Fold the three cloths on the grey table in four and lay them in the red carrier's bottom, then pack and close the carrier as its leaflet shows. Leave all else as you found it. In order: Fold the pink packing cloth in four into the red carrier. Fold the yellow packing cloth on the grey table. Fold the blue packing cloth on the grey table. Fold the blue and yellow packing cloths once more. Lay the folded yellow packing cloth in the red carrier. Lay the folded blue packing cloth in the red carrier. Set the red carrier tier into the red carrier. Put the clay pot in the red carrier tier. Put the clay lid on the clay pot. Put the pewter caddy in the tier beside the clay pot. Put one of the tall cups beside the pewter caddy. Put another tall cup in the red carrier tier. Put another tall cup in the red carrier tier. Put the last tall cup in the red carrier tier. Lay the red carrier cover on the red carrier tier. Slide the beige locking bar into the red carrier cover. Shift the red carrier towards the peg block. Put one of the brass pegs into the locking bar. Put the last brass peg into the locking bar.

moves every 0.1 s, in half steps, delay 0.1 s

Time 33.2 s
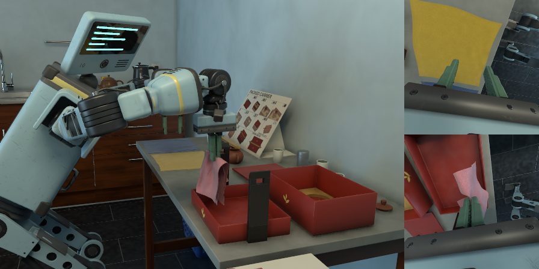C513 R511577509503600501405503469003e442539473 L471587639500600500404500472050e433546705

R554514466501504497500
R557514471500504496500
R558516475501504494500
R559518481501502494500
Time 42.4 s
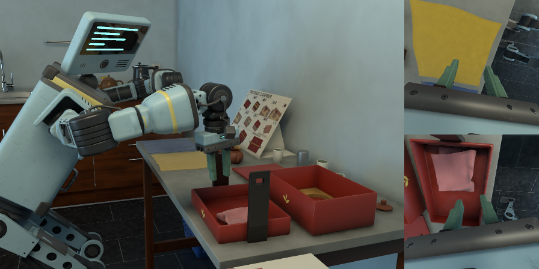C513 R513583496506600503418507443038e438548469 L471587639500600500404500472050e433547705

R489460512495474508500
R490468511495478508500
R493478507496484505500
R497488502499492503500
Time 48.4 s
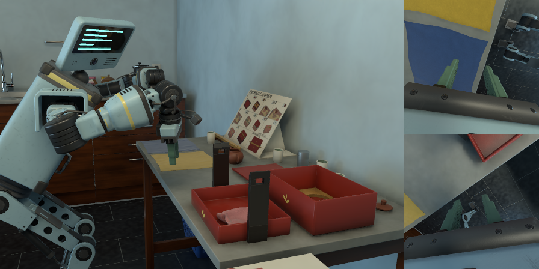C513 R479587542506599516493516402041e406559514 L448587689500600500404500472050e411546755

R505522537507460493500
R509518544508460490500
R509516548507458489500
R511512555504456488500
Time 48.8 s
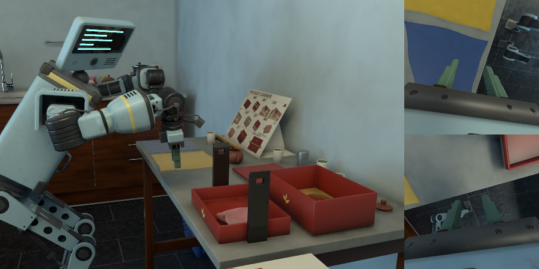C513 R481592551506597523524521405041e406557514 L448587689500600500404500472050e411546755

R511510559504454488500
R512504564505452485500
R511502566505450485500
R512498568503452486500
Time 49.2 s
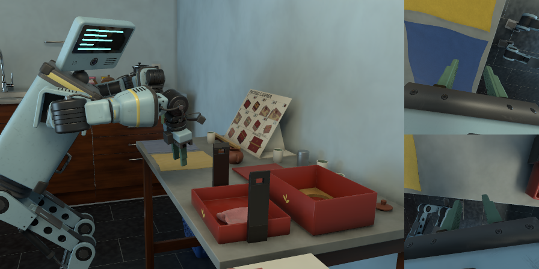C513 R483594564506596528557519420041e409547516 L448587689500600500404500472050e411546755

R510498572502454489500
R508500576502458492500
R506502577504462495500
R503498576502464496500
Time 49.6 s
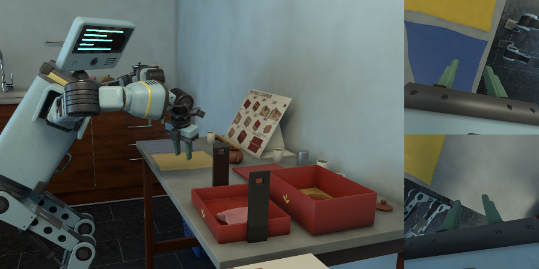C513 R485594580502595531582516444041e416536523 L448587689500600501404500472050e411546755

R499496574500464496500
R498492572498464497500
R498490568497464495500
R497488563494466494500
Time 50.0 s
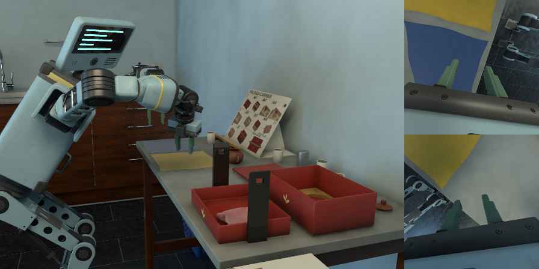C513 R485593598496596529595513472041e427527535 L448587689500600500404500472050e411546755

R494486558494468494500
R494484551494470494500
R493486545491472494500
R495486541490474495500
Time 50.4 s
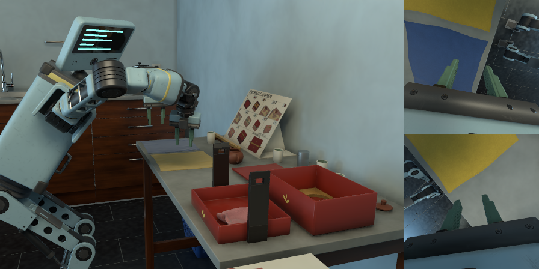C513 R484590609494597524599508492041e431523542 L448587689500600500404500472050e411546755

R495486536490474495500
R495484529489476493500
R494484525489480493500
R497486521490482495500
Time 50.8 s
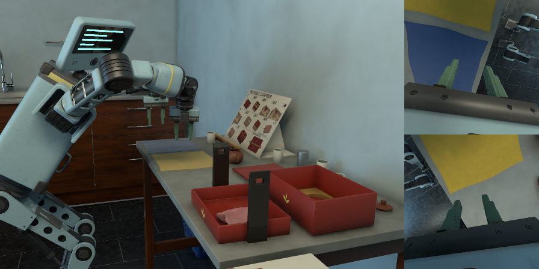C513 R482587616495599514599504510041e435519550 L448587689500600500404500472050e411546755

R497488518490484495500
R498488515491486494500
R498488511492486495500
R498490508491488496500
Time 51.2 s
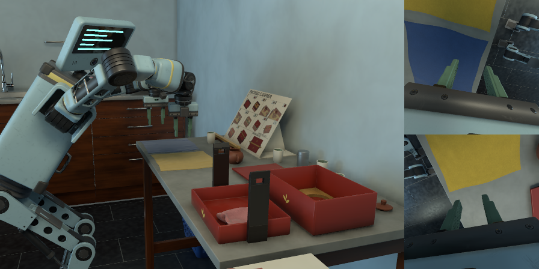C513 R482584620497600507598501522041e436515556 L448587689500600500404500472050e411546755

R499492506491490496500
R499492506493492497500
R499494503496494498500
R499494503496496498500
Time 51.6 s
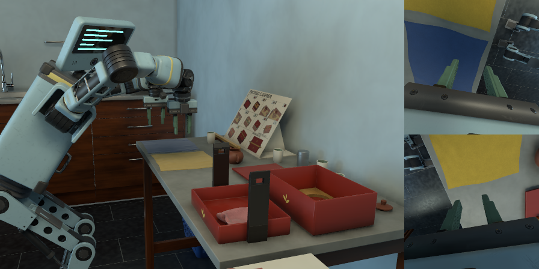C513 R481583621499600501596500529041e436513559 L448587689500600500404500472050e411546755

hold
hold
hold
hold
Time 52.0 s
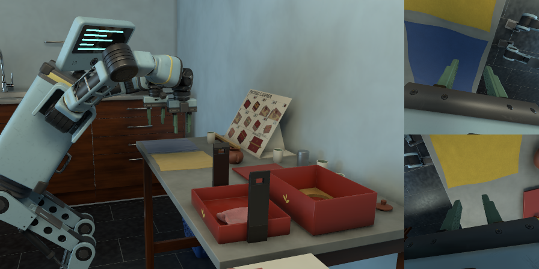C513 R481582622500600499595500530041e436512560 L448587689500600500404500472050e411546755

hold
R502500499
R502500496
R502500492
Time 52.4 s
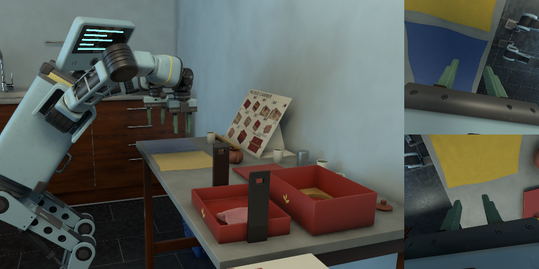C513 R482582621500600500595500530041e436512560 L448587689500600500404500472050e411547755

R501500490
R502500492
hold
hold
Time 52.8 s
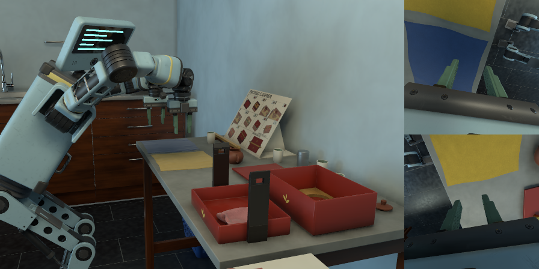C513 R482582620500600500596500530041e435512559 L448587689500600500404500472050e411547755

hold
R503510505 L512508493
R505524508500500500497e515516505 L525518484500500500496
R510538512e525530506 L540530477
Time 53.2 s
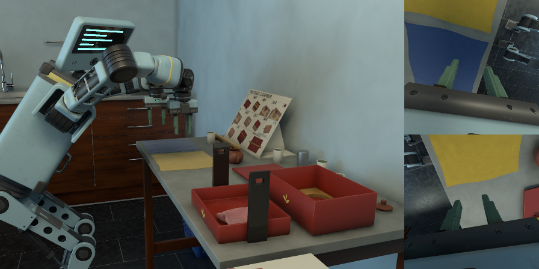C513 R482583620500600500595500530040e436512559 L450588688500600500404500472050e411547754

R512546516e530538507 L552538470500500500496
R513550520e531542509 L555542467
R513550520499500498500e530542510 L555540467500500500496
R515550519e529542512 L555540467
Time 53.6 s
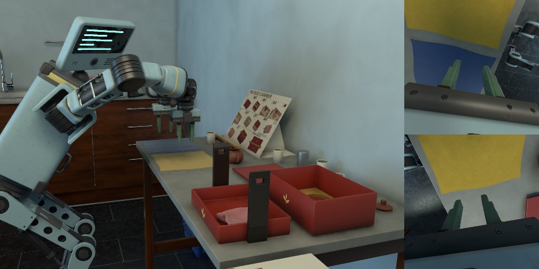C513 R485593624500600499595500530038e442520561 L461596682499600501404500472038e416550746

R515550519500500500497e529546512 L554540466499500498496
R513550518e525546510 L553540469
R511550514e521544508 L547542473
R506550510e517534508 L530546481
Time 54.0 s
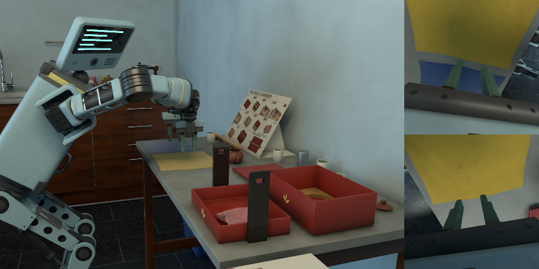C513 R488604628500600499595500530035e448530563 L472605675499600500404500472034e421555734

R504550507 L519546488
R502546503 L508544497
R500540500 L502540499
R500530500 L500530500
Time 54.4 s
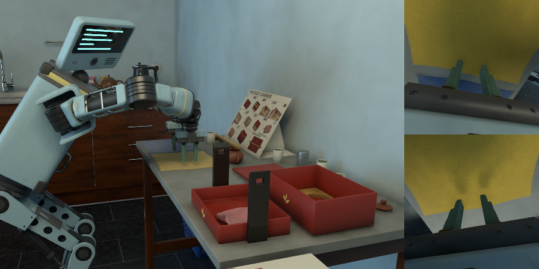C513 R489615629500600499595500530035e451536565 L476615673500600500404500472034e422560728

R500522500e505522497 L500522500
R500516500e505526492 L500516500
R499512498e502518492 L500510500
Re501506497 L500504500
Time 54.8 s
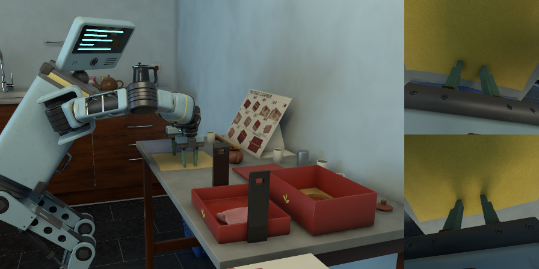C513 R489619629500600499595500530035e452540565 L476619672500600500404500472034e422563728

R500502500500500500497
R500502500500500500490
hold
R500502500500500500510
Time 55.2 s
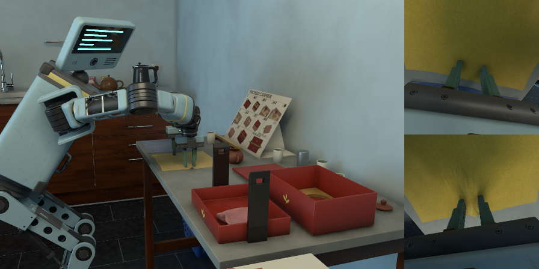C513 R488619629500600499595500530025e452541565 L476619672500600500404500472034e422563728

hold
hold
hold
R500502500500500500493 L500504500500500500493
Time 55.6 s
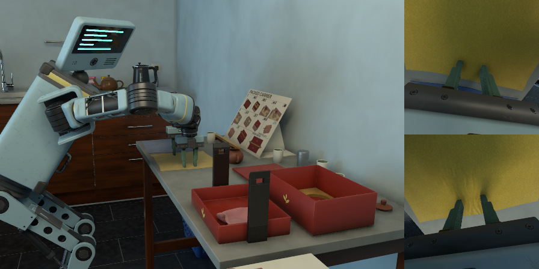C513 R488619629500600499595500530035e452541565 L476619672500600500404500472034e422563728

hold
hold
hold
R503502501500500500494 L500504500501500502494
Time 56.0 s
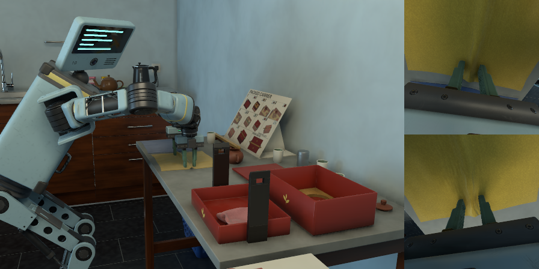C513 R488619629500600499596500530028e452541565 L476619672501600500404501472027e422563729

hold
hold
hold
R500502500500500500495 L500504500500500500495
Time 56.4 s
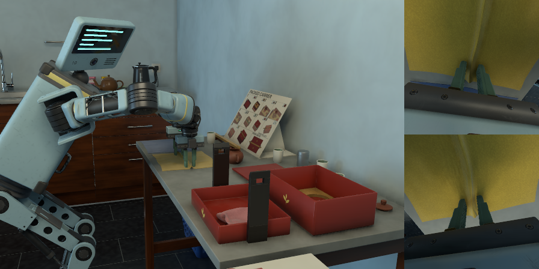C513 R488619629500600499595500530022e452541565 L476619672500600501404500472021e422563728

hold
hold
hold
R502502499500500500494 L500504500500500500494
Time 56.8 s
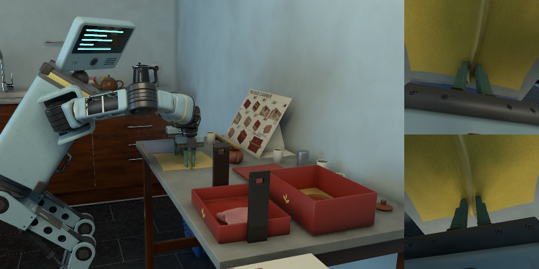C513 R488619629500600499595500530017e452541565 L476619672500600500404500472017e422563728

hold
hold
R500502500
R500502500500500500497 L498504501500500500497
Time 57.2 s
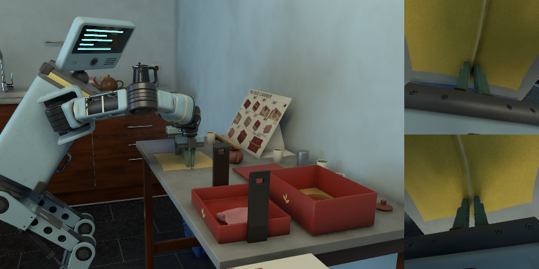C513 R488619629500600499595500530011e452541565 L476619672500600500404501472011e422563728

R500502500500500500497 L498504501500500500497
L501504502
R500502500500500500495 L501504502501500502495
hold
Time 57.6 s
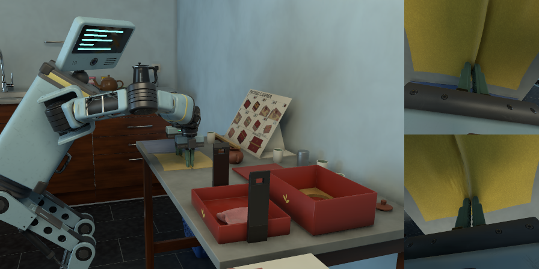C513 R488619629500600499596500530002e452541565 L476619672501600500404501472002e422563728

hold
hold
R503494501 L500496500
R503486501 L501488502
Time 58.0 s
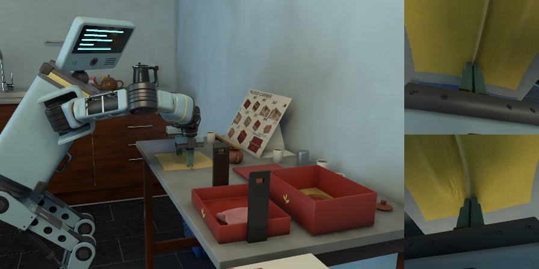C513 R488619629500600499596500530002e452541565 L476619672500600501404500472002e422563728

R504474502 L503474501
R504464502501502497500 L504464502499500498500
R508460502 L508460502501500497500
R511462502502500496500 L512462504501500494500
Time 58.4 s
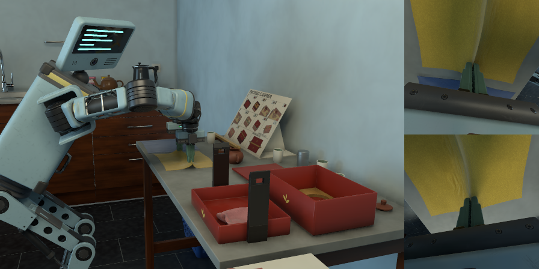C513 R489613630501600500596499529002e451539565 L476613673501600500404501472002e422561728

R514466503501500494500 L514464503501500494500e499472498
R515466505502500492500 L513466506503500493500
R516466506502500492500 L515466505503500493500
R518464505502500492500 L517466504502500492500
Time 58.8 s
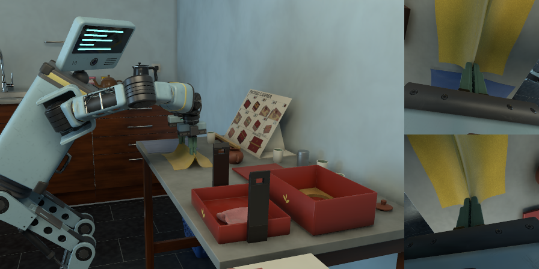C513 R492606630505600501596495529002e450535564 L479606674505600502404505472002e422555728

R517464504502500492500 L518464505502500492500
R517464504502500492500 L518464505504500491500
R518464505502500492500 L518464505504500491500
R518464505502500492500 L518464505502500492500
